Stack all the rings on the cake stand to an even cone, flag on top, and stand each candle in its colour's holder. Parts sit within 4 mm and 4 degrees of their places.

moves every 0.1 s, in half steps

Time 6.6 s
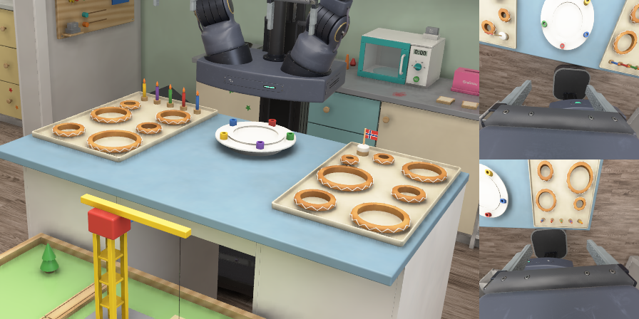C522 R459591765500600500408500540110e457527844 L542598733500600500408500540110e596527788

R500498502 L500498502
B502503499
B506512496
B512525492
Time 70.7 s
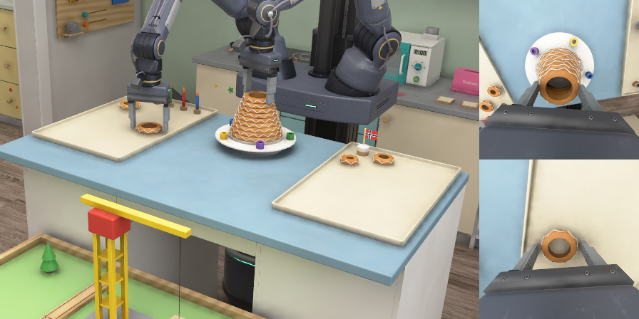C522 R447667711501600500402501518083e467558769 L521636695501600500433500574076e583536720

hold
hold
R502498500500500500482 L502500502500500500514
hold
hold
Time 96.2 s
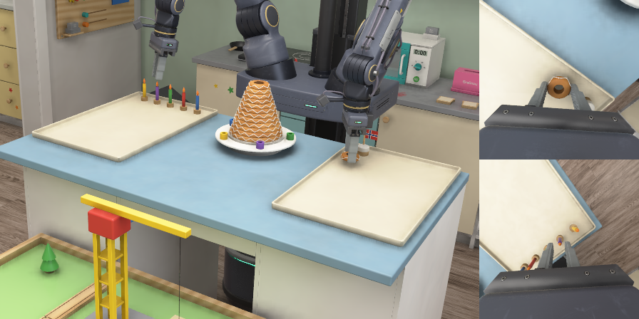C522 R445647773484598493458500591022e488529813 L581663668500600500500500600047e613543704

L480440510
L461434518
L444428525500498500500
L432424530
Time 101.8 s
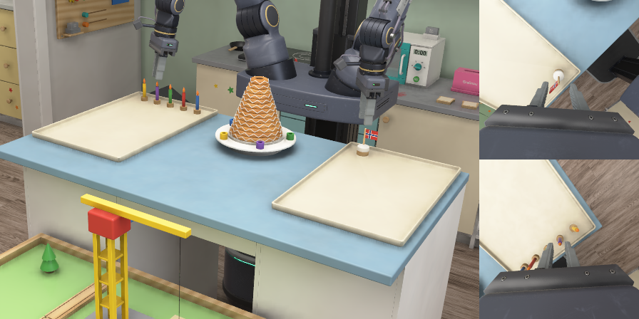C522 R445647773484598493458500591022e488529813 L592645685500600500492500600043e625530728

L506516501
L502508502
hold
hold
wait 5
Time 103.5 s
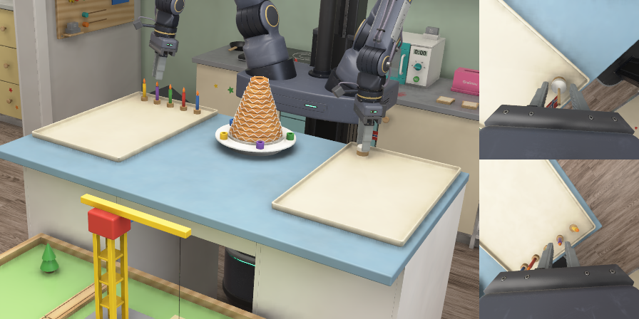C522 R445647773484598493458500591022e488529813 L592663685500600500492500600043e617536714

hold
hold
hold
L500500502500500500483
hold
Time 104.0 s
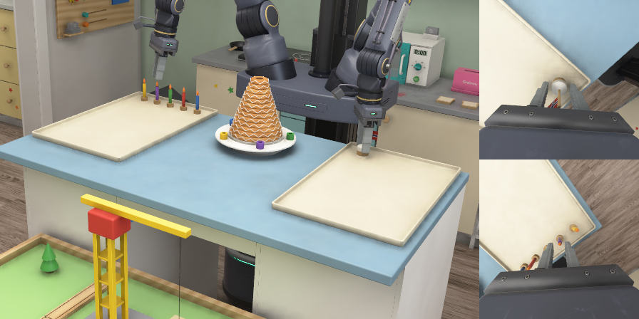C522 R445647773484598493458500591022e488529813 L592664685500600499492501600043e617537713

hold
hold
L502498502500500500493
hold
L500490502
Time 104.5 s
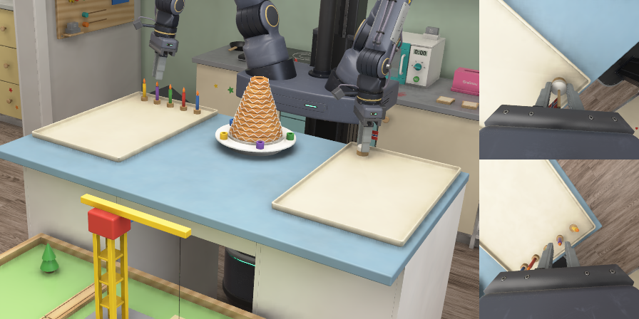C522 R445647773484598493458500591022e488529813 L592664685500600500492500600030e617537713

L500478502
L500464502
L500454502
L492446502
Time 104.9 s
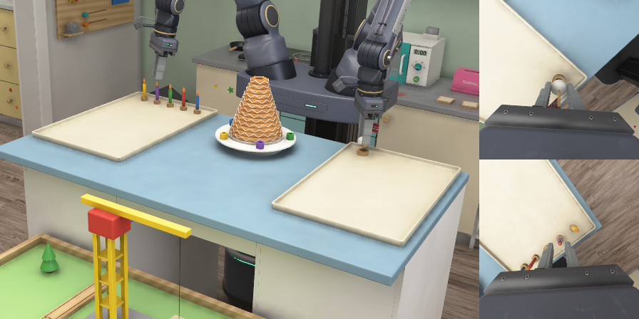C522 R445647773484598493458500591022e488529813 L592658685500600499492501600031e620534719

L478438500500500500490
L456434503500500500493
L432432505
L416430508
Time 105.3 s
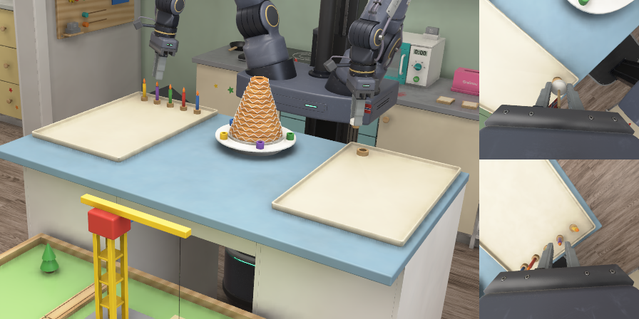C522 R445647773484598493458500591022e488529813 L583644685500600499492501600030e621530726

L412432509
L412432509
L414432511
L413430513
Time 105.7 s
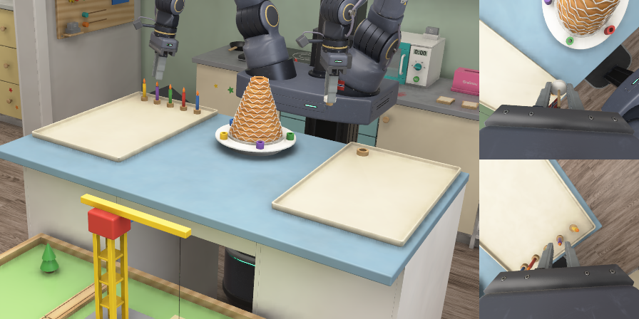C522 R445647773484598493458500591022e488529813 L565630687500600499492501600030e618529727

L415432515
L411432515
L412438517
L404448519
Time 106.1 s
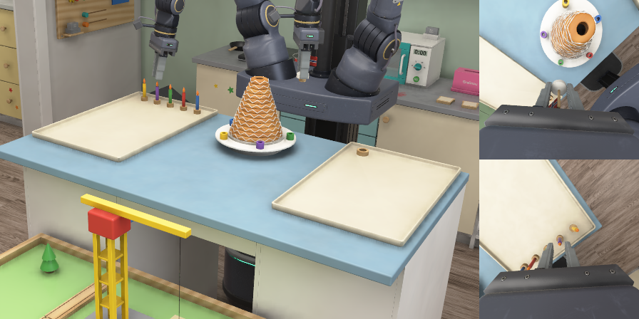C522 R445647773484598493458500591022e488529813 L546616690500600499492501600030e610529726

L402464521
L406482520
L418502518
L442516514
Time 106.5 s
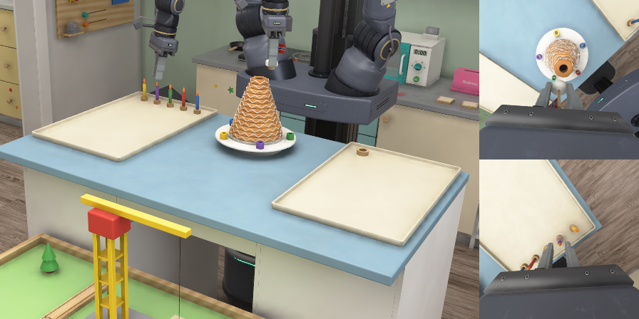C522 R445647773484598493458500591022e488529813 L526612694501600500492500600030e596532722

L463520509
L483516505
L496512503
hold
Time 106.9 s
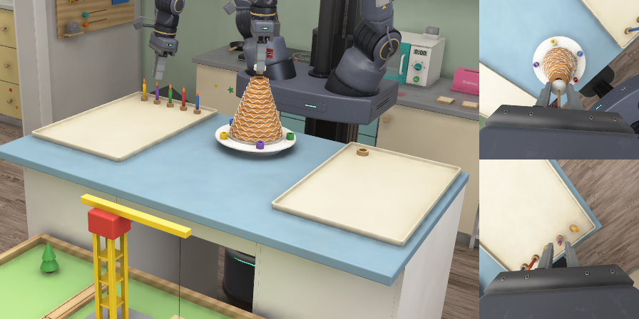C522 R445647773484598493458500591022e488529813 L521615696500600500492500600030e591533721

hold
L502498500
hold
hold
R502520502 L502510502
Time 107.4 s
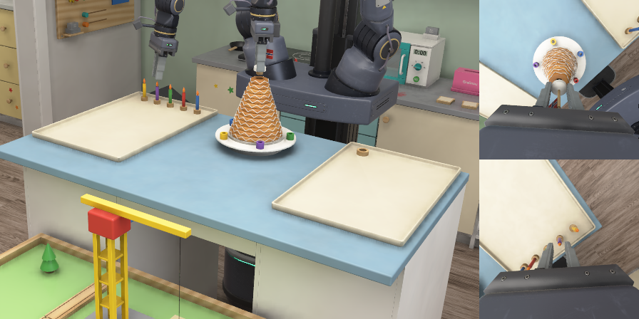C522 R445648773484598493458500591022e488529813 L521616695500600499492501600030e591533721

R503540504 L502520502
R502546502 L502522500
R502540502498500500500 L502516500
R502528502 L502512502
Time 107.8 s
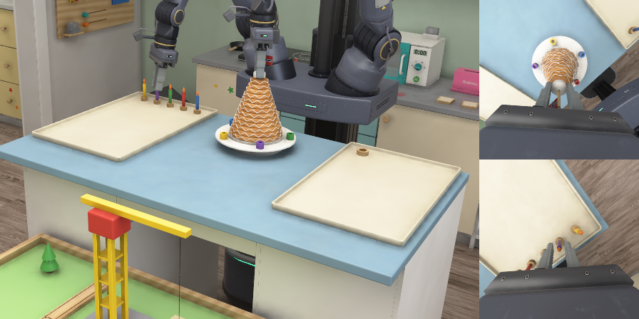C522 R445657773484598492458500591022e483531806 L521620695500600500492500600030e590534720

R502518502 L502508502
hold
hold
hold
R500498502500500500485 L502500502500500502513
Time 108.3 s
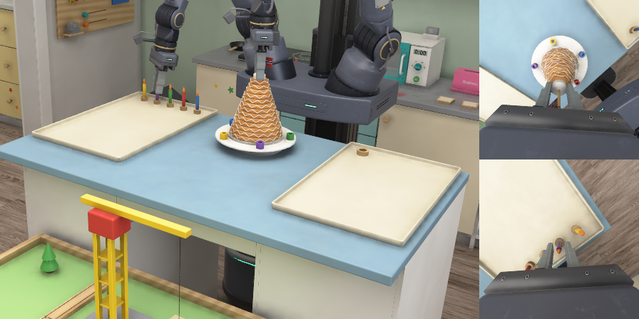C522 R445658773484598492458500591022e482532805 L521621695500600500492500600030e590534720

hold
R502498500
hold
hold
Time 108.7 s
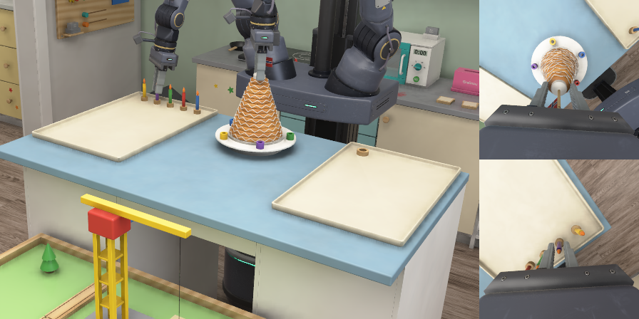C522 R445658773484598492458500591011e482532804 L521621695499600500492500600043e590534720

hold
hold
hold
R502492502500500500497 L502488500
R502478502 L502470500
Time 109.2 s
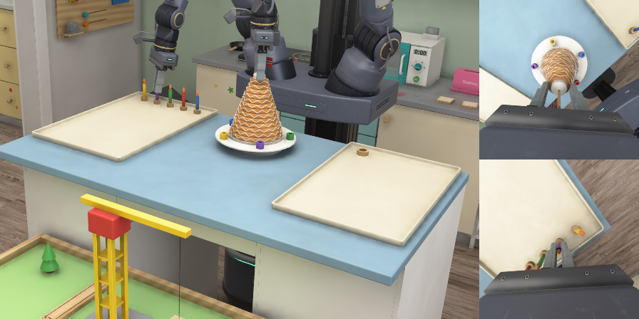C522 R445658773484598492458500591008e482532805 L521620695499600500492500600043e591534720

R502464500 L502442502
R502454500 L503416504
R505446493500502500500 L512410498500498500500
R512440477500506500500 L530430488500496500500
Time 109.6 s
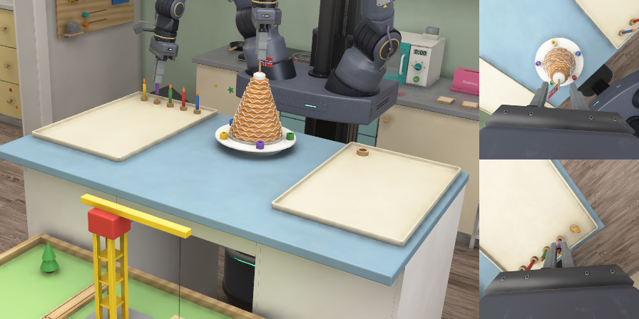C522 R446649772484598492458500591008e487529812 L521605695499600500491500600043e594532723

R523442453500510500500 L556454475500492500500
R534452426500514500500 L580472462500490500500
R541460406500520500500 L595486455500488498500
R544468400500522500500 L597500454500486498500
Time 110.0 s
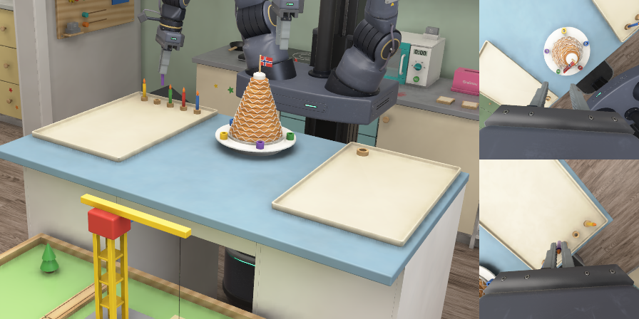C522 R452639758484598494468500595008e491528811 L536598688499600500485500599043e605529725

R545476399500522500500 L597510454500484500540
R548480401500524500500 L597518456500484500540
R549480399500524500500 L597524456500484500540
R548482401500524500500 L594528457500484500540
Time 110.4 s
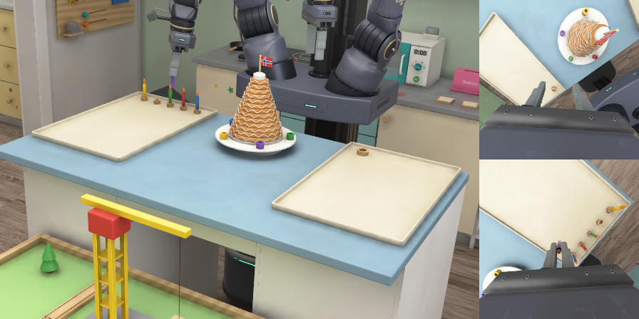C522 R461634737483598498485500599008e491529797 L556602678499600500473500596061e616528728

R550486401498526500500e509516423 L594530457500482500540
R554488400498528500500 L594532457500482498534
R553490406498526500500 L590534458500484498500
R556490401500526500500 L594534457500484500500
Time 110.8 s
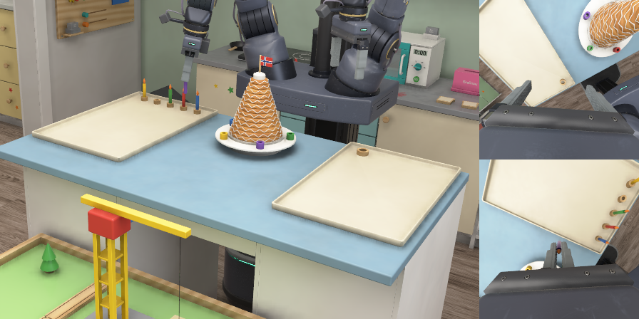C522 R472632716482598501504500600008e495532781 L576609669500600500461500592109e621529729

R559492405500526500500 L594532457500486500500
R563494404498526500500 L594530457500486500500
R564498410498526500500 L586526461500488498500
R566500412500526500500 L575518467498490498500
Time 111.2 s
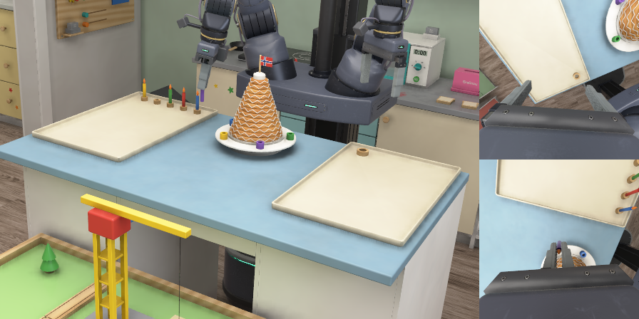C522 R485631695483598504523500597008e503539764 L595616660500600500452500588109e624530728

R569504415500524500500 L556510475
R576508418498524500500 L539504482
R583514425498522500500 L522502489500500500500
R587520436498520500500 L512500498
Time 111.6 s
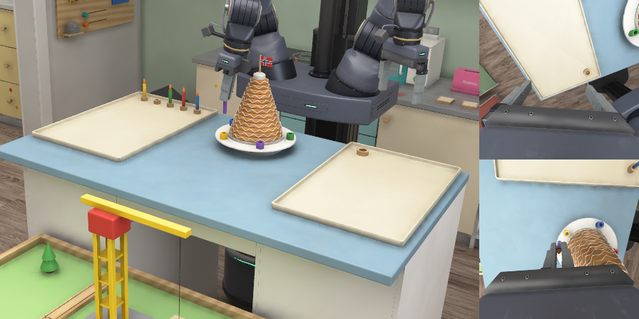C522 R501632678483598507540500592008e513551748 L604618655500600500451500587109e625531726

R585526453498518498500 L504498501
R577530475498516498500
R564532492500510500500
R547530503500504500500
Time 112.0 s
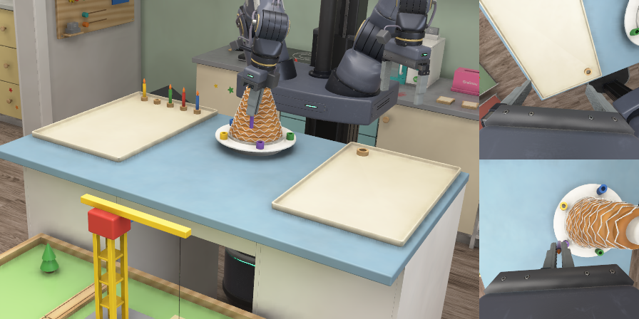C522 R518639671484598509550500587008e522559741 L605618655500600500450500587109e625531726

R533526510
R518522511
R510518508
R503514506
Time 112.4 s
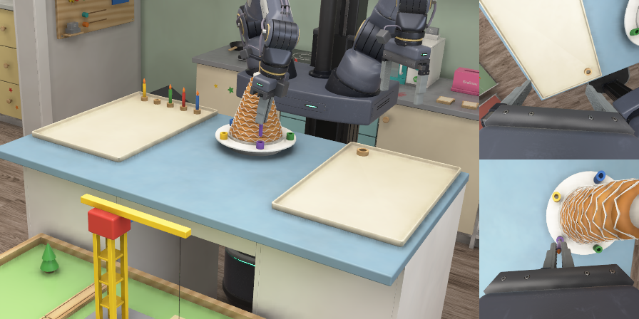C522 R523644672484598509550500586008e525560741 L605618655500600500451500587109e625531726

R501510504
R498506502
hold
R498500502
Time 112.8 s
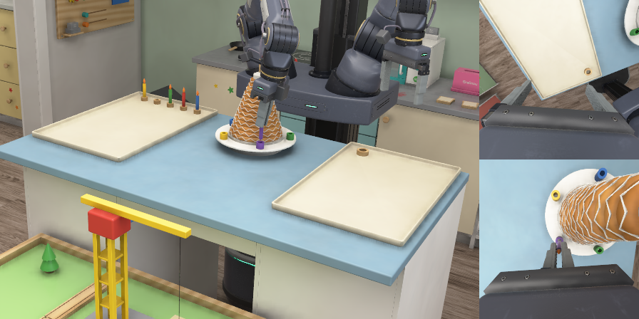C522 R523646672485598509550500586008e525561740 L605618655500600500451500587109e625531726

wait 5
R497498505 L499498504
hold
hold
L498498502
hold
R498500502
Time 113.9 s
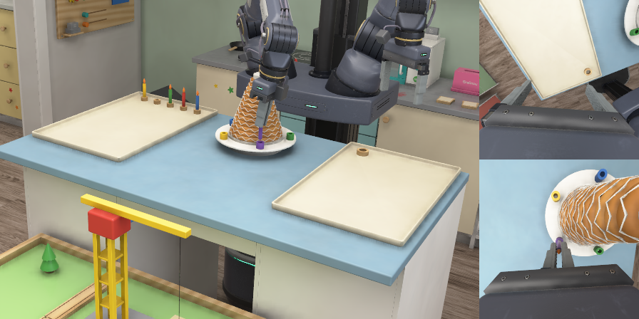C522 R523646672485598509550500586008e525560740 L605618655500600500451500587109e625531726

R500510502
R500522502
R500524502
R498520502
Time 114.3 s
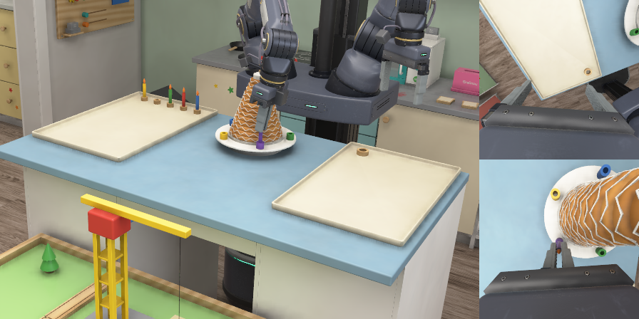C522 R523650672485598509550500587008e525562739 L605618655500600500451500587109e625531726

R498514502
R499510504500500500511
hold
hold
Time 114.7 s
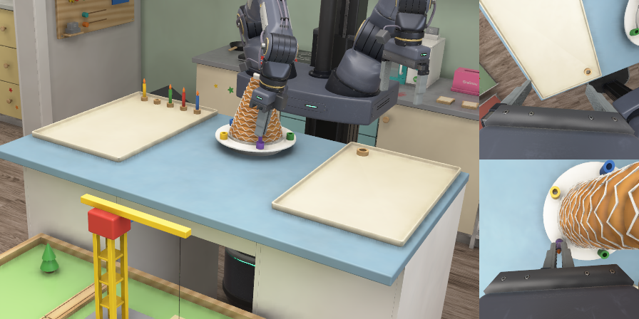C522 R523652672485598509550500587009e525563739 L605618655500600500451500587109e625531726

hold
R500496502
R500480502
R498460500
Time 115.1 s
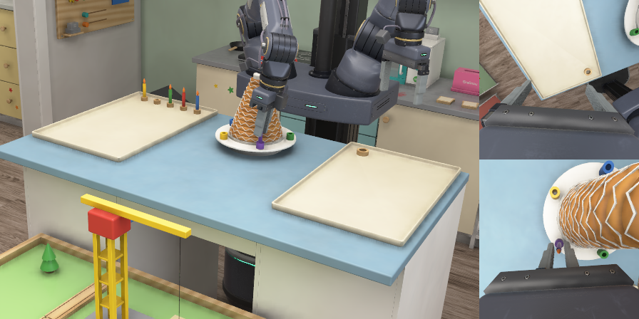C522 R523651672485598509550500587019e525562739 L605618655500600500451500587109e625531726

R489442496
R476434490
R450432495500498500500
R424438507500496500500
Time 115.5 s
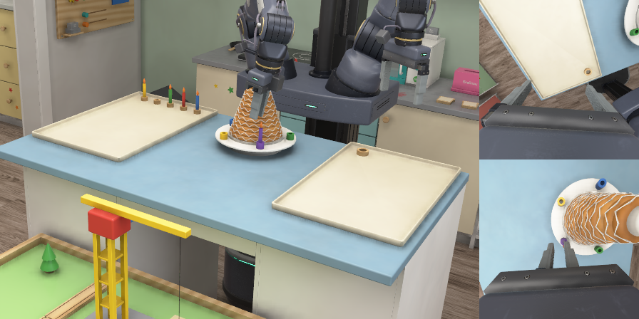C522 R517638671484598509550500587019e522559741 L605618655500600500451500587109e625531726

R415452533e447460533
R413464558500496500503
R423476576500496500500
R429482585500496500500
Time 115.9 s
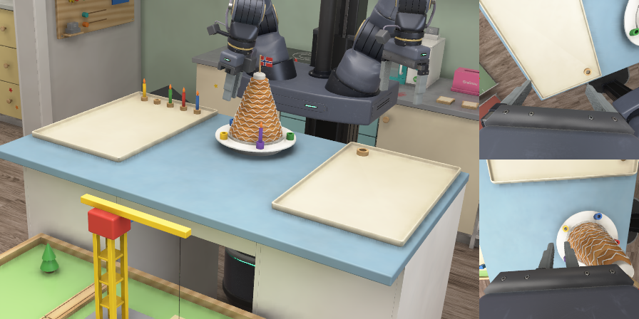C522 R500630680484598508547500588019e512548751 L605618655500600500451500587109e625531726

R435488592500494500500
R439494594
R443498595500496500500
R446498600500496500500
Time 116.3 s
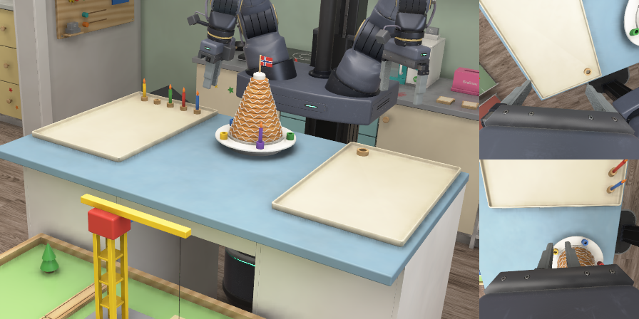C522 R487629699484598507544500590022e505537766 L605618655500600500451500587109e625531726

R449502602500494500500
R451506601500494500500
R451510601
R453510601500496500500
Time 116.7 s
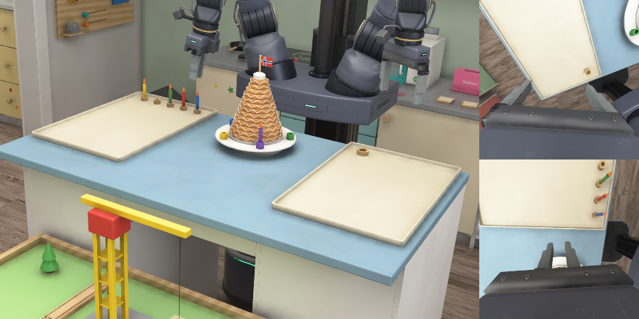C522 R477630720484599506541501591022e499530782 L605618655500600500451500587109e625531726

R455514603500496500500
R457518602502496500500
R458524598502496500500
R458528600500496500500
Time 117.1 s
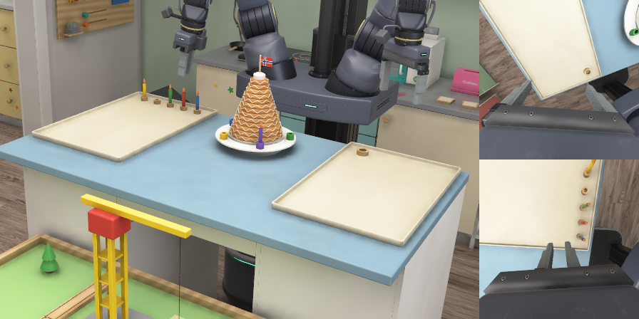C522 R467634741484599506538500593022e495528796 L605618655500600500451500587109e625531726

R458532598500496500500
R461536593500496500500
R466538578
R474536564
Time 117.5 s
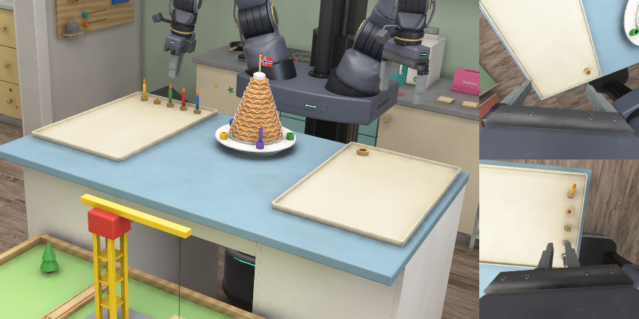C522 R459642760484599505535501594022e493527805 L605618655500600500451500587109e625531726

R482528544
R488520531 L500498502
R493510516
R497506507
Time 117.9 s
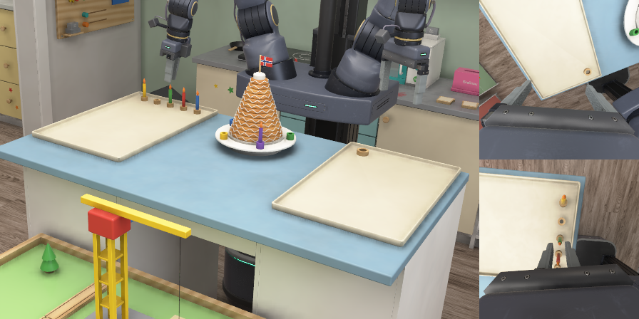C522 R456647767484599506535500594022e491528805 L605618655500600500451500587109e625531726

hold
hold
hold
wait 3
R502500500
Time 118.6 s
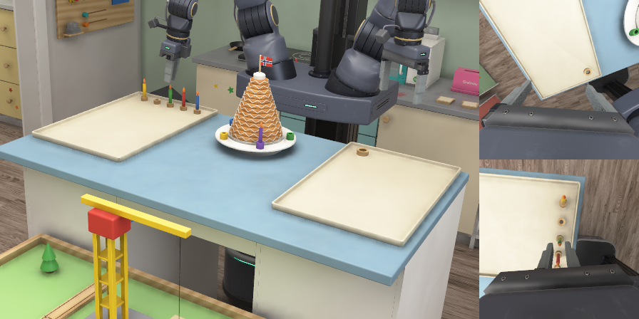C522 R456647767484599506535500594022e491528805 L605618655500600500451500587109e625531726

hold
hold
hold
R501520504500498500500
R501540504
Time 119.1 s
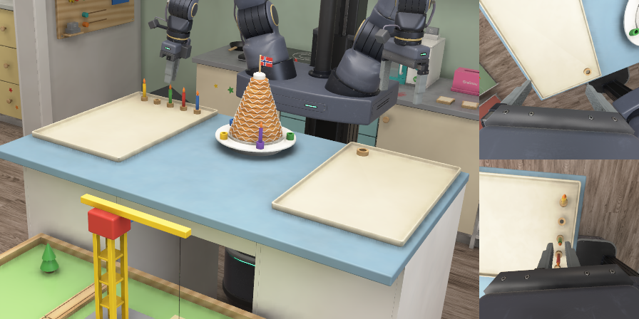C522 R456649767484599506535500594022e491528803 L605617655500600500451500587109e625531726

R501548504
R500538502
R500528502
R500518502
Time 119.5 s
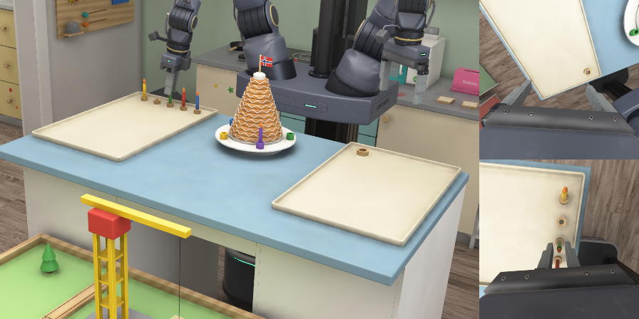C522 R456657767484599506535500594022e488531794 L604618655500600500451500587109e625531726

hold
hold
hold
R502500502500500500485
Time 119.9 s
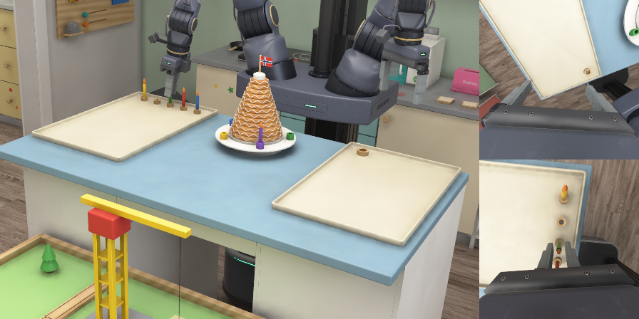C522 R456658767484599506534500594022e487531793 L605618655500600500451500587109e625531726

hold
hold
R500498502
hold
